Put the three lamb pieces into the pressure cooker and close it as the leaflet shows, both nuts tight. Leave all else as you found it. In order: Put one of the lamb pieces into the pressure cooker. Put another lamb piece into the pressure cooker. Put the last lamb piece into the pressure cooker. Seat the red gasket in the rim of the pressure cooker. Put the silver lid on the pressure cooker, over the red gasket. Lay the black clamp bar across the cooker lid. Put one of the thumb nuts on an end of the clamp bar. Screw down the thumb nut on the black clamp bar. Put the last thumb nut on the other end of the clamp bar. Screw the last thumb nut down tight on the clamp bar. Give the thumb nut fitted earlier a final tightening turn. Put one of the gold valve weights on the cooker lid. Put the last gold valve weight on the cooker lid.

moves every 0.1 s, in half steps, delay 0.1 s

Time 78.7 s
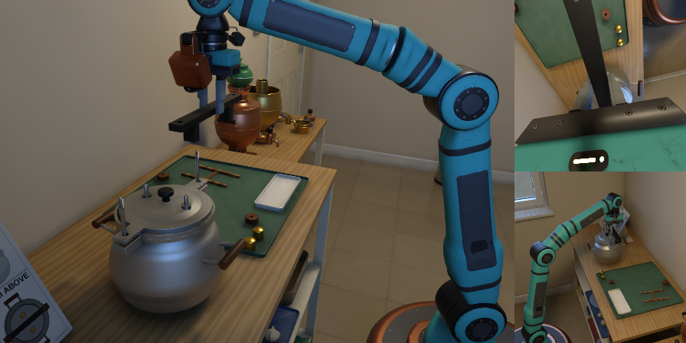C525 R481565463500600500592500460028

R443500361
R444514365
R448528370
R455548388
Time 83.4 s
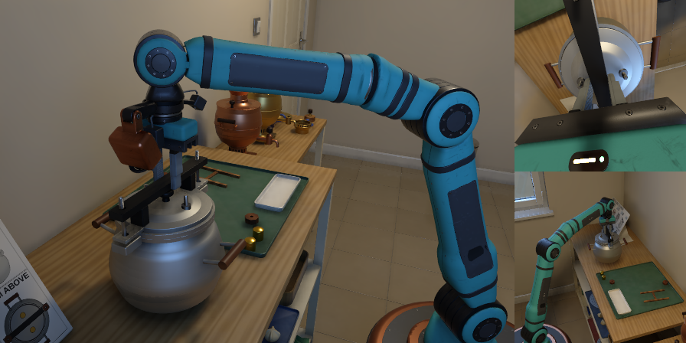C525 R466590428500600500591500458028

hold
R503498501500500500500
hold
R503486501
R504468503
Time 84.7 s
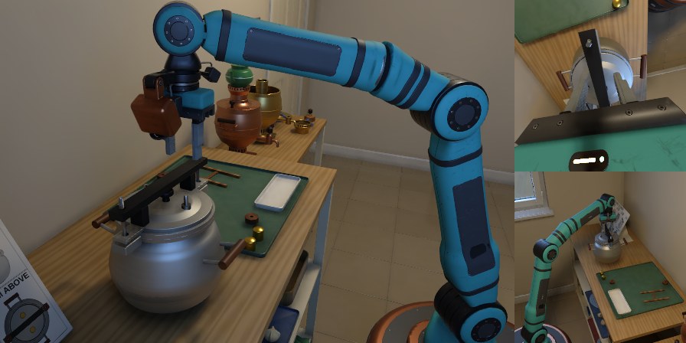C525 R476577442500600500593500464048

R583494623500472500500
R584506622500472500500
R582524620502472499500
R580542618502472500500
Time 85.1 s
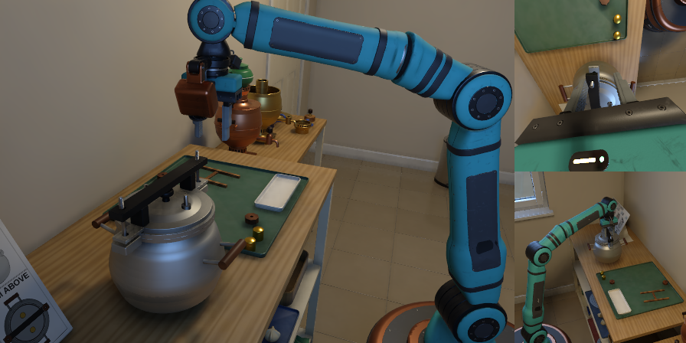C525 R488576461500600499598500478048

R574562612502472500500
R568580602500472500500
R560596589500472500500
R553610578500472500500
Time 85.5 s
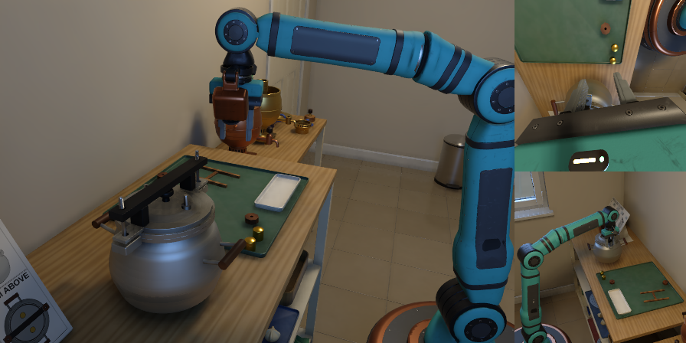C525 R499586478500600499600500493048

R545622564502472500500
R537630554502472500500
R529636541502472500500
R522640529500474500500
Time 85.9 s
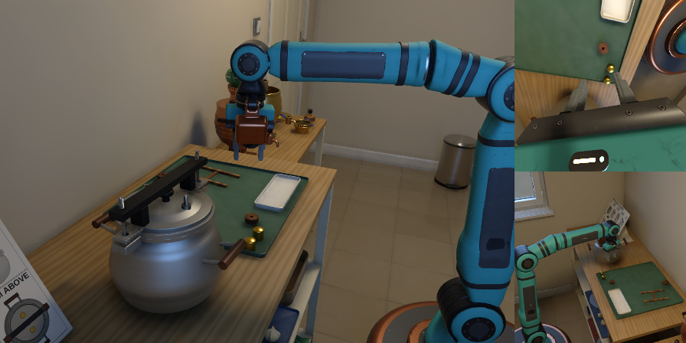C525 R505605488500600500600500508048

R516634520500478500500
R512624514500484500500
R509602508
R505580505500494502500
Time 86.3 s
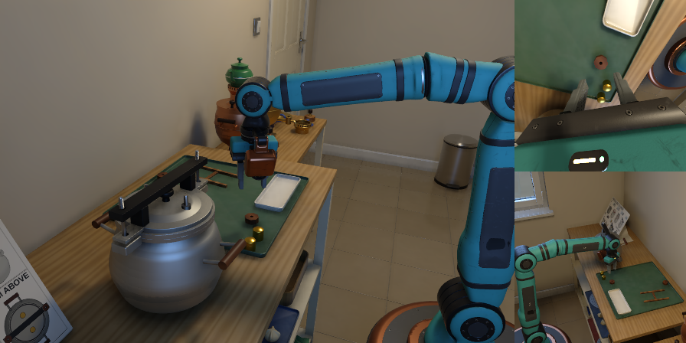C525 R508626491500600500598500520048

R504550501
R502526500
hold
hold
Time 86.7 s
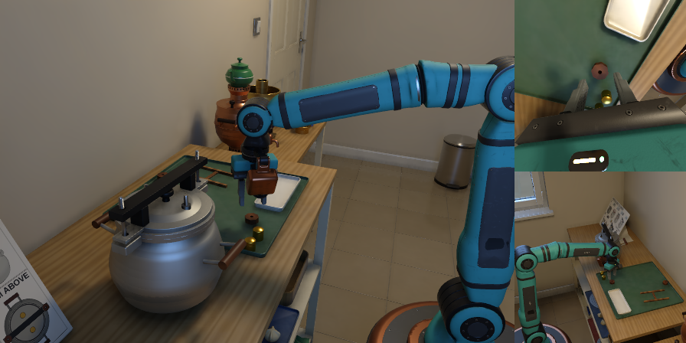C525 R508634491500600500598500521048

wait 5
R500498498
hold
hold
hold
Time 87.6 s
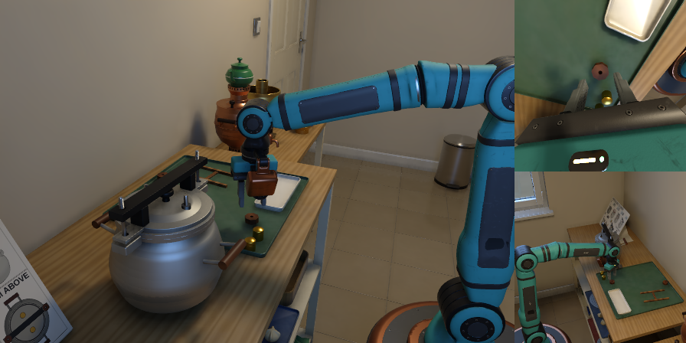C525 R508634491500600500598500521048

R502518500
R502538500500502500500
R502556500
R502560500
R502552500
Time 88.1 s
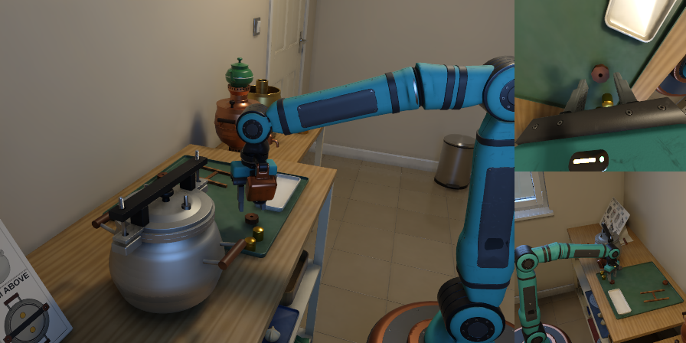C525 R508640491500600500598500521048

R502540498
R502526498
hold
hold
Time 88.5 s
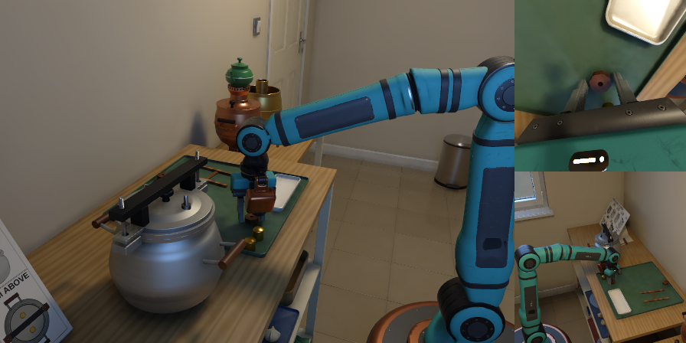C525 R508647491500600500598500521048

hold
R502498500500500500460
R502498500500500500460
R502498500500500500460
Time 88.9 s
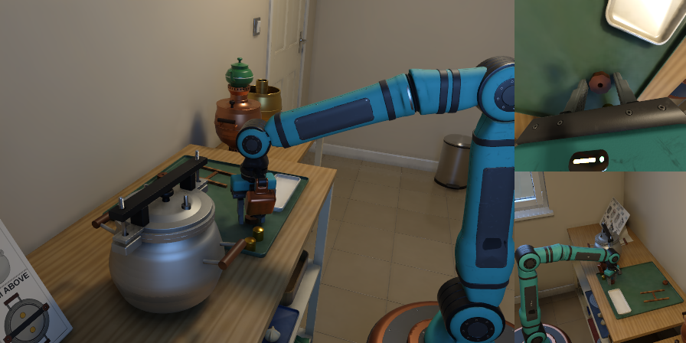C525 R508647491500600500598500521033

hold
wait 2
R502476500
R500452500
R497416495
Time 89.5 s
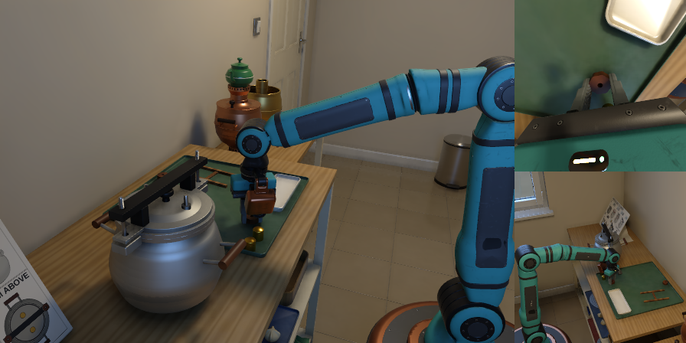C525 R508645491500600500598500521032

R494390489500502500500
R487372477500504500500
R478362467
R468360457500506500500
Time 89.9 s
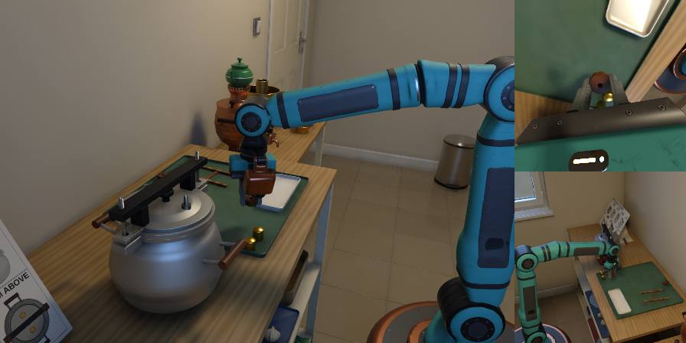C525 R506627489500600500598500519032

R461362448500506500500
R455368438500508500500
R451372434
R447376428500506500500
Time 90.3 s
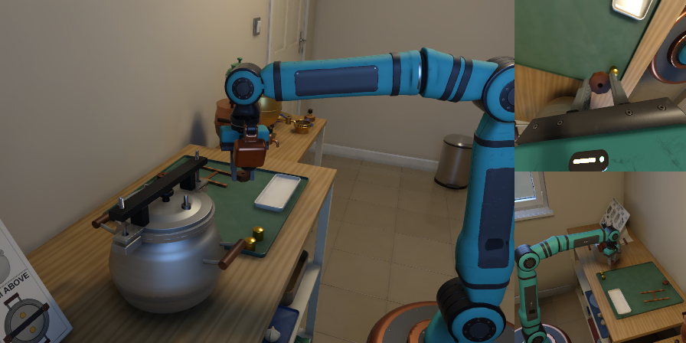C525 R499607480500600500599500516032

R445380426500506500500
R441384420500506500500
R439386418500508500500
R437392415
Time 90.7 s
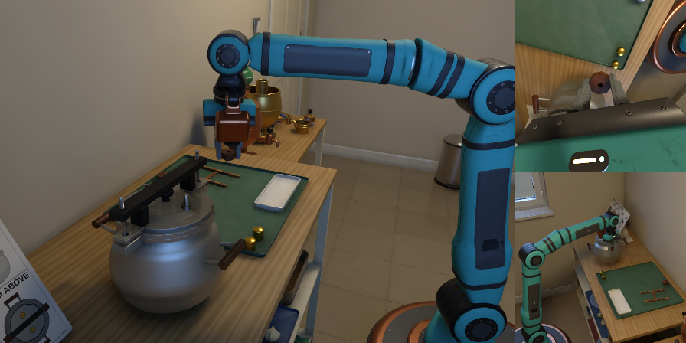C525 R490589469500600500599500513032

R438398414498506502500
R443414421
R449432430
R463462450500502500500
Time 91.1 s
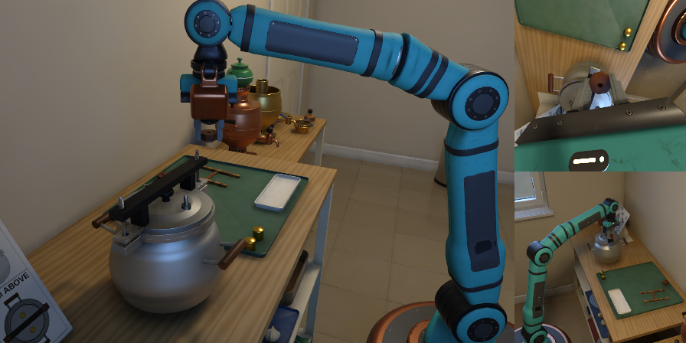C525 R481575456500600500600500510032

R475486467
R488502483
hold
hold
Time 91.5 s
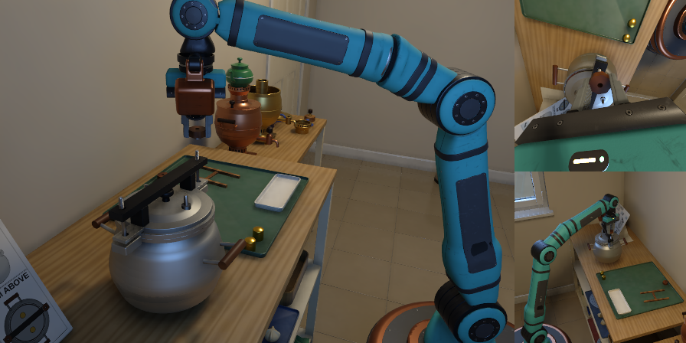C525 R478574452500600500600500509032

hold
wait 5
R504496504
hold
hold
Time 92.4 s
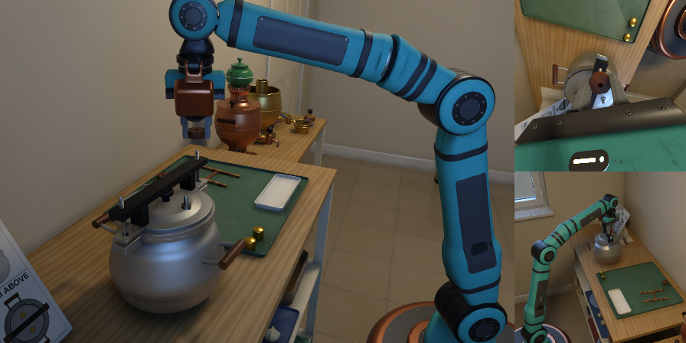C525 R477574452500600500600500509032

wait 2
R504498502
R504500502
R504502502
R502506502
R502510500
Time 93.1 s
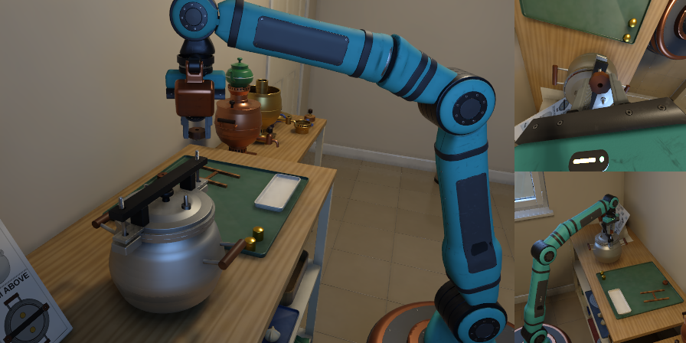C525 R478574452500600500600500509032

R502512500
R504514500
R504514502
R504514502
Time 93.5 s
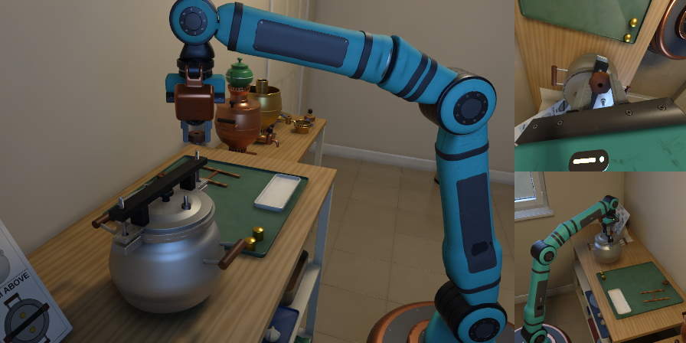C525 R477577452500600500600500509032

R502512502
R502512502
R504512502
R504514502
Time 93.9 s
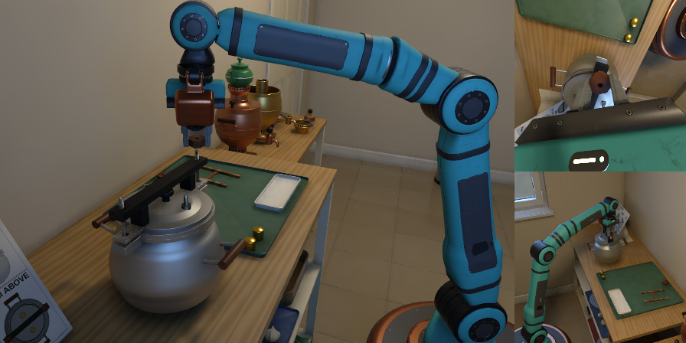C525 R477579452500600500600500509032

R504514500
R502514500
R502518500
R502498500
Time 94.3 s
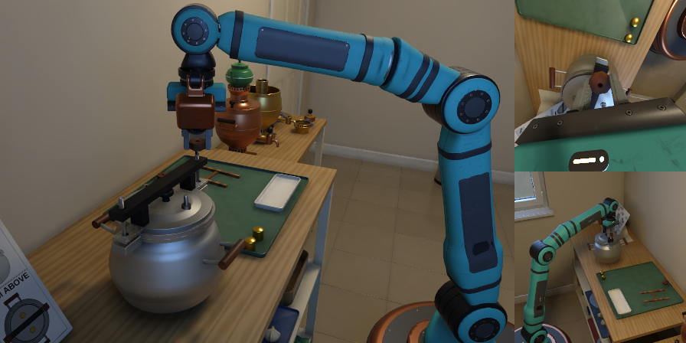C525 R478580452499600500600501509032

hold
hold
hold
hold
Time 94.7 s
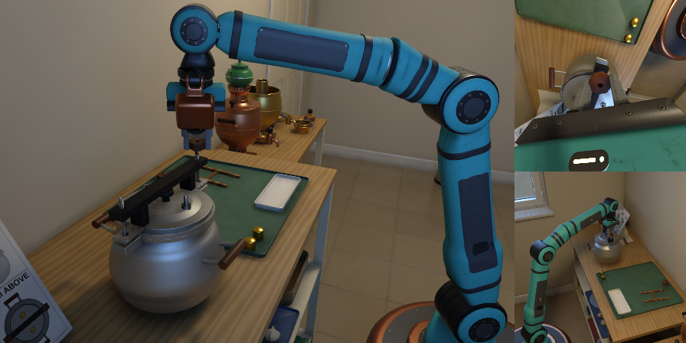C525 R478580452500600500600500509032

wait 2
R502496500
hold
R502502500
R502506502
R502510502
R502512502
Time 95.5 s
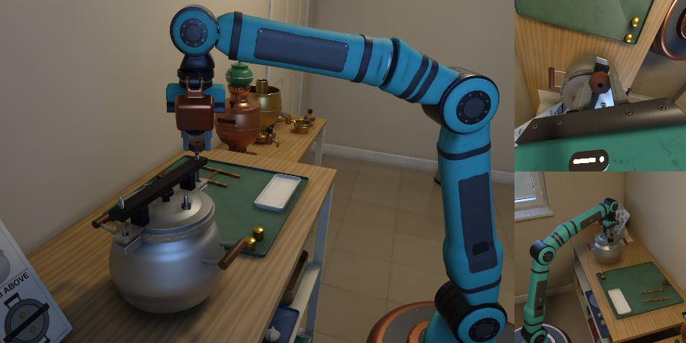C525 R477581452500600500600500509032

R504512502
R504514502
R504512502
hold
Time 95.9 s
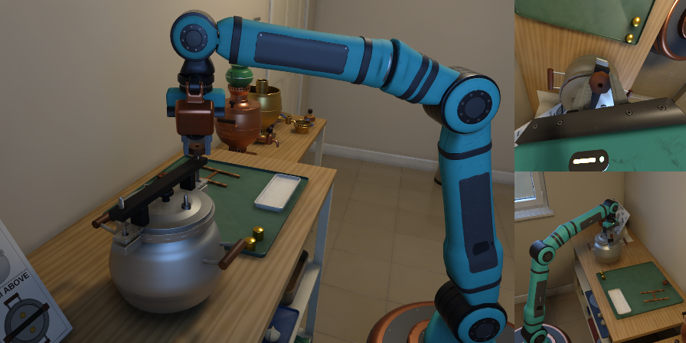C525 R477584452500600500600500509032

hold
R504500502
hold
hold
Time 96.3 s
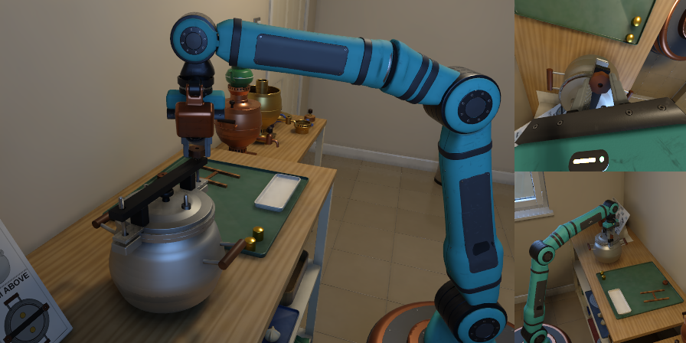C525 R477584452500600500600500509032

hold
hold
R504500502500544500500
R504500502500588500500
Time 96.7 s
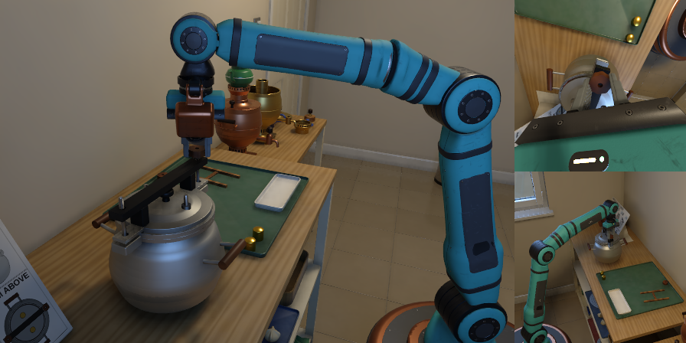C525 R477584452500600500600500507032

R502500502500626500500
R502500502500642500500
R503500503498648500500
R503500503498650501500
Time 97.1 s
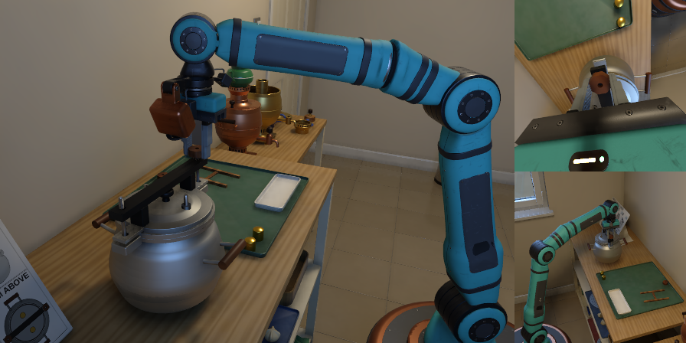C525 R477584452500600500581500442032

R504500502500650500500
R503500503500650500500
R503500502498650499500
R504500501498650499500
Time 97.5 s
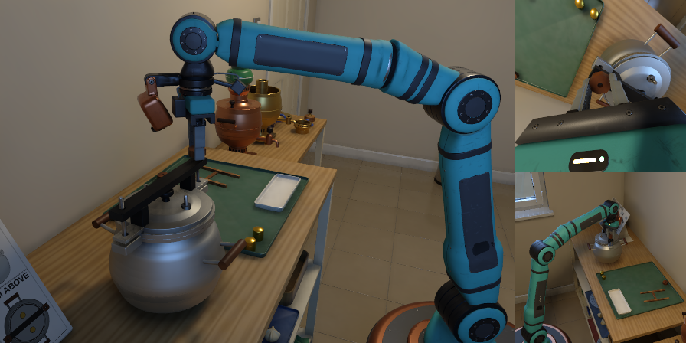C525 R477584452500600500516500401032

R504500503498650500500
R504500502498650500500
R504500501498650500500
R504498500498652501500
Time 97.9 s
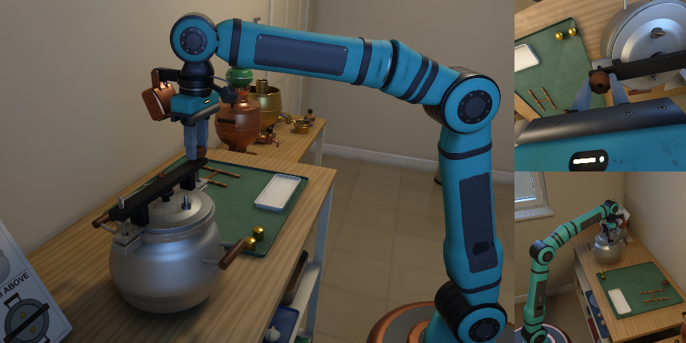C525 R477584452500600500441500419032

R503498500498652501500
R504498501497650500500
R504498500497650501500
R504498501498650499500
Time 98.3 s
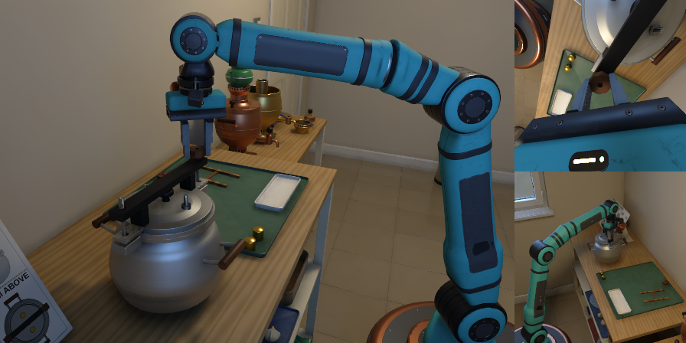C525 R477584452500600500401500485032

R504498501498650500500
R502498500498650500500
R502498501498648500500
R503498501498642501500
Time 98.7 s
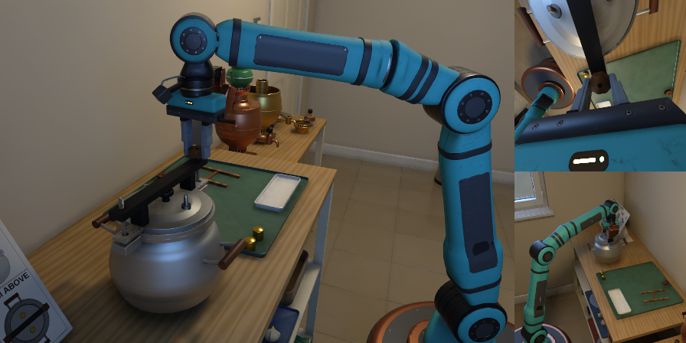C525 R477584452500600500420500560032

R503498500498606501500
hold
hold
R502498501
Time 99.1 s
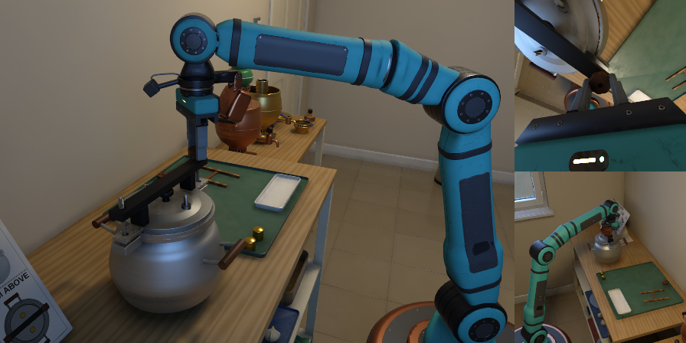C525 R477584452500600500455500589032

hold
hold
R502498501499486502515
R502498501499464502500
R502498501499426502500
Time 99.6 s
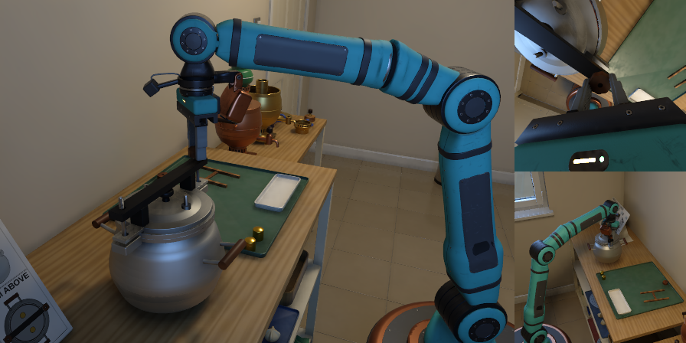C525 R477584452500600500453500588045

R502496501499390502500
R502496501502364501500
R501498501501350501500
R503498500501346502500
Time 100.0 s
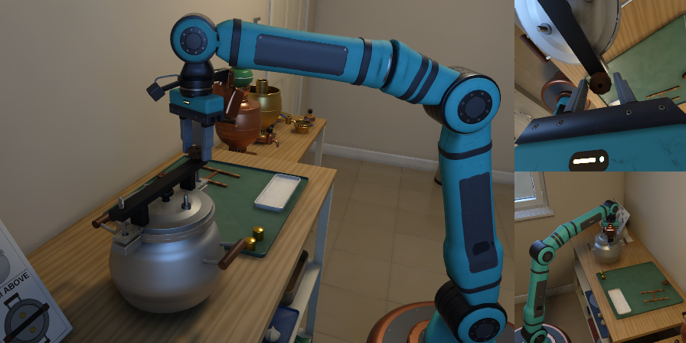C525 R477584452500600499413500550047

R503498501501344502500
R504496501500344502500
R504496502500344502500
R504496503500344500500
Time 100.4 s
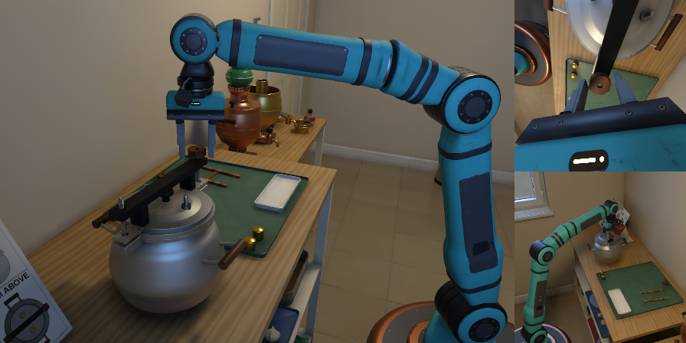C525 R477584452500600500405500470047

R503498503500344500500
R502498501500344500500
R501498501501344501500
R503496501501346502500
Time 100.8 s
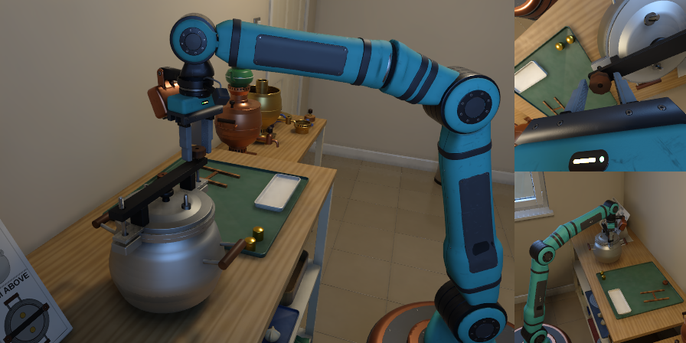C525 R477584452500600500457500410047

R503496501501346502500
R504496501500344500500
R502498502500344500500
R503498503500344500500
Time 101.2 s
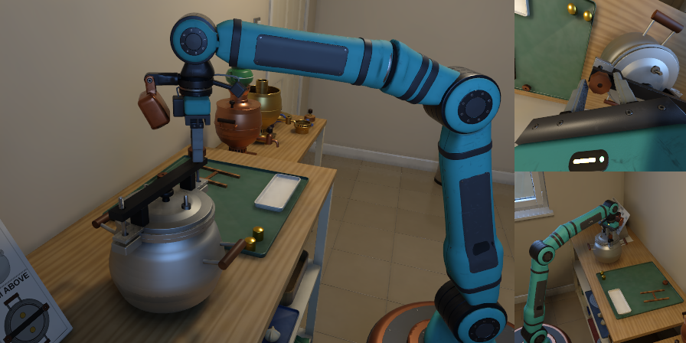C525 R477584452500600500537500407047

R502498501500344500500
R503496503500344500500
R503496500500344500500
R503498501500344500500
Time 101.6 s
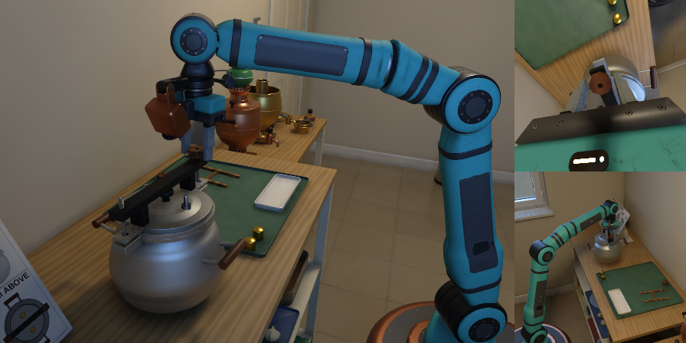C525 R477584452500600500594500465047

R502498501500344500500
R502498502500344500500
R502496502500346500500
R504496501500346500500
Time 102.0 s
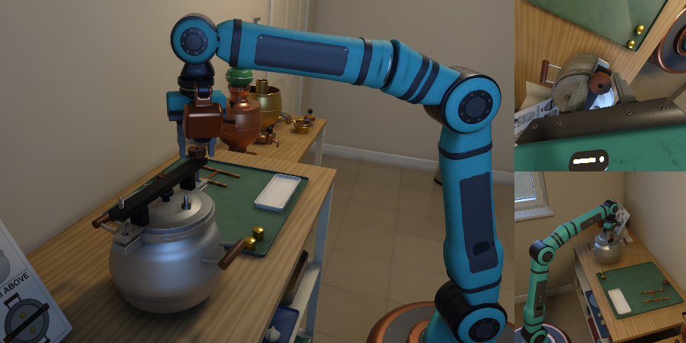C525 R477584452500600500589500545047

R503496502500352500500
R503498500500390500500
R503498501500438500460
R503500501500488500460
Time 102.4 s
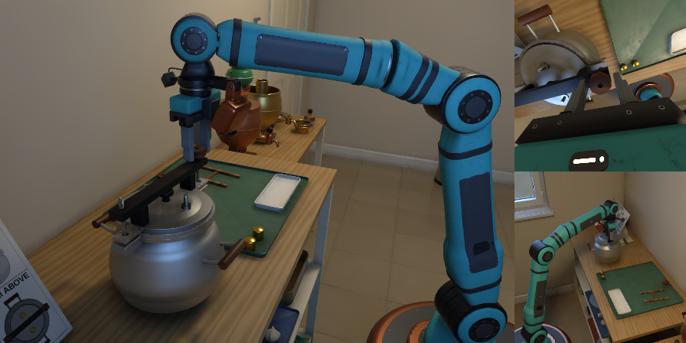C525 R477584452500600499537501593047

R503500501500528500460
R503500501500572500490
R503500501500610500490
R503500501500636500490
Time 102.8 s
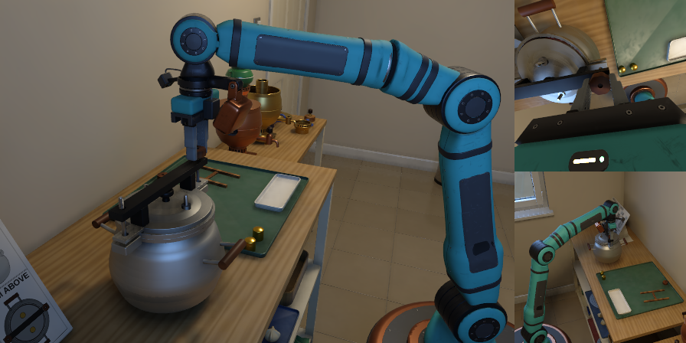C525 R477584452500600500550500586032

R503498501500650500500
R501498501500656500500
R502498501498656499500
R502498501498656499500
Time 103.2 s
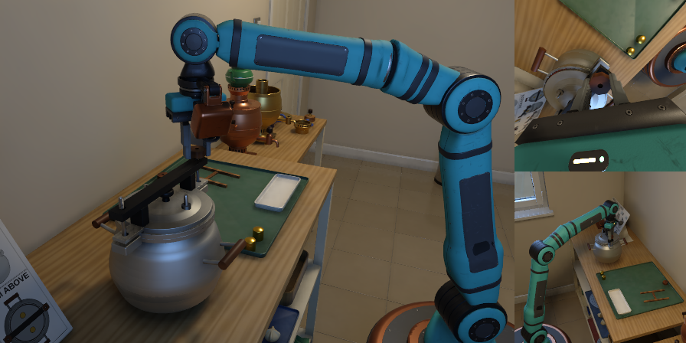C525 R477584452500600500597500526032

R502498500498656500500
R502498502498656500500
R502498501498656500500
R503498501498656501500
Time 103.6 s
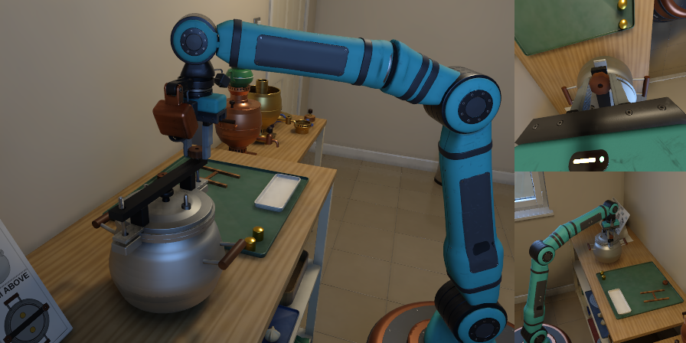C525 R477584452500600500585500447032

R503498500497656500500
R502498501497656500500
R502498501497656501500
R502498501498656501500
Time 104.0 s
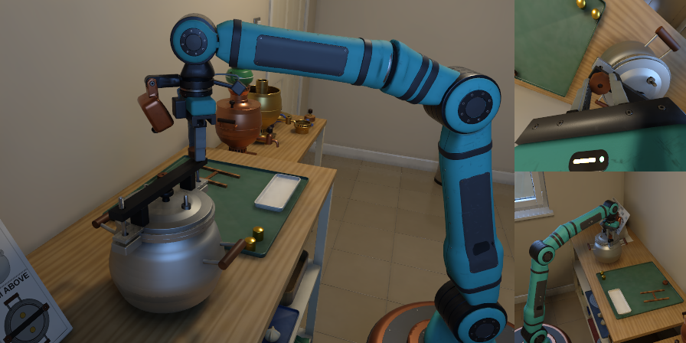C525 R477584452500600500518500402032

R502498500498656500500
R502498502498656500500
R503498501498656501500
R501498502498656501500
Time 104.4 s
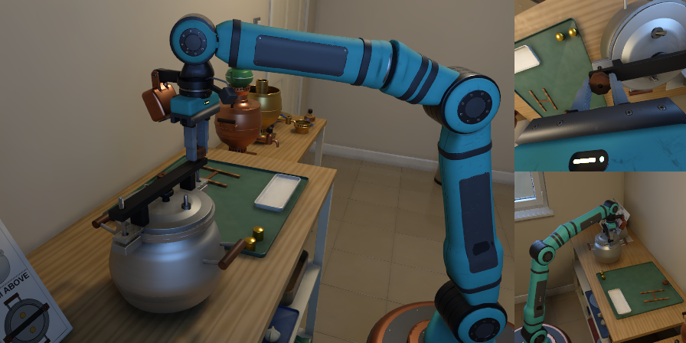C525 R477585452500600500440500420032

R501498501499656501500
R502498501499656502500
R502498501499656502500
R502498502500656502500
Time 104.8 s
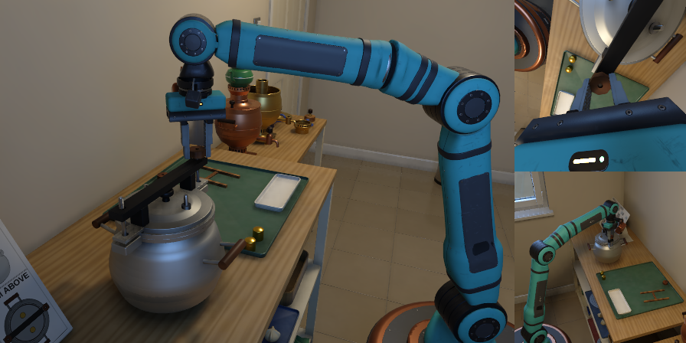C525 R477585452501600500400501490032

R502498502500656502500
R502498502500656502500
R503498501501648502500
R501498502501610502500
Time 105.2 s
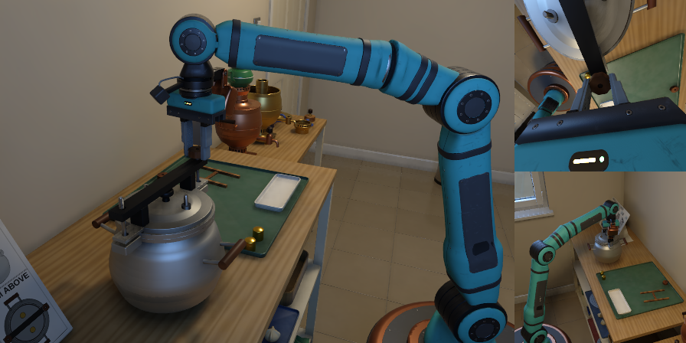C525 R477585452500600499425501567032

R501498501501566501500
hold
hold
hold
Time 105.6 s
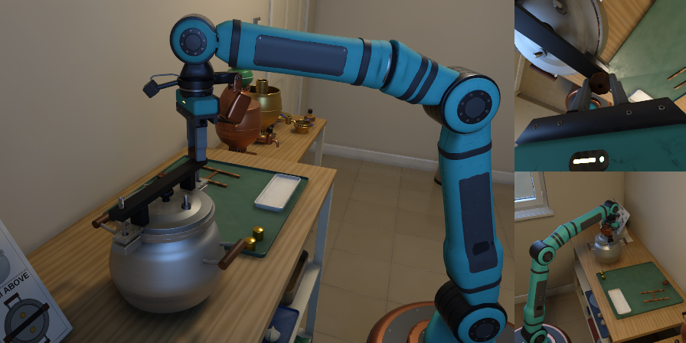C525 R477585452500600499456501590032

hold
R504496502502484501515
R504496502501464503500
R504496502501424503500
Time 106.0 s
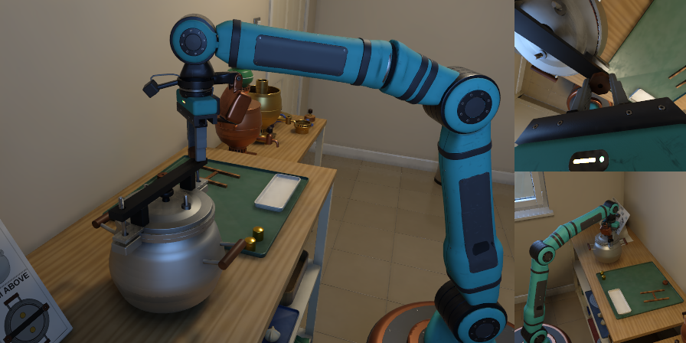C525 R477585452500600499453501588045

R503496502499390502500
R503498502500364500500
R501498501500352500500
R503498500501346502500
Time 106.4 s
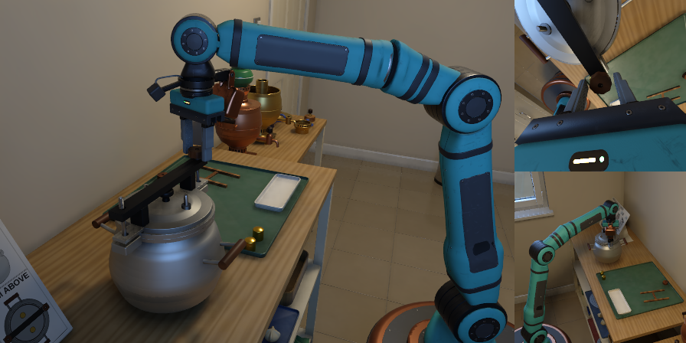C525 R477585452500600499414500550047

R503496501501344502500
R504496501500344502500
R502498502500344502500
R502498502500344502500
